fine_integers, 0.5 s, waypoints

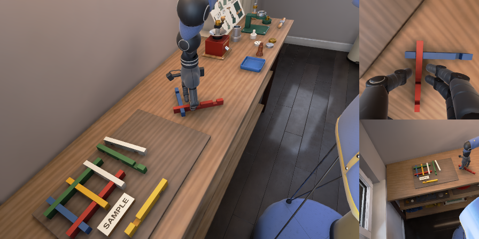R 664 -151 41, 3 -3 -100, 48 -87 4, 31, tips 0 -27 176, 15 26 178, -15 26 178. Camera 438 447 590, 31 -63 -71, -93 -35 -9
66371,-15141,4053,30063,7770,332,3081,0,-2747,17613,1517,2601,17835,-1517,2567,17805

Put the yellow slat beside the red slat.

66206,-9246,8290,30977,3056,336,3122,0,-2850,17610,1517,2615,17829,-1517,2580,17799
